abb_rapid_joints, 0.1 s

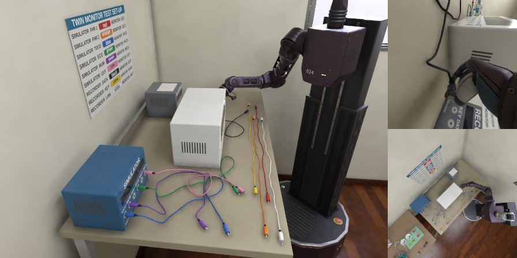R joints -30 27 38 110 64 -43 -93, 348 -453 39, 52 -55 -65, 72 69 0, 3, tips 15 28 90, 16 48 92, 6 38 53, -9 36 46, -18 35 42. Torso joints 709. Base. Camera 1175 562 666, -51 -71 -49, -80 60 -4
MoveAbsJ [-30.0,26.9,37.9,109.8,63.8,-42.8,-92.7], vmax, fine, tool0;
g_MoveTo 2.5;
Set_thumb [14.6,27.9,90.2];
Set_index [15.5,48.1,91.5];
Set_middle [5.5,37.9,52.7];
Set_ring [-8.8,36.3,46.3];
Set_little [-18.4,35.2,42.2];
Set_torso [709.4];
Set_base [0.0,0.0,0.0];

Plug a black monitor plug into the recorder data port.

MoveAbsJ [-29.6,26.2,36.0,106.9,65.1,-40.3,-96.1], vmax, fine, tool0;
g_MoveTo 0.0;
Set_thumb [15.6,36.9,86.2];
Set_index [17.5,38.0,85.5];
Set_middle [5.5,37.9,51.7];
Set_ring [-8.6,36.1,46.5];
Set_little [-17.9,34.8,42.6];
Set_base [-0.1,0.0,0.0];
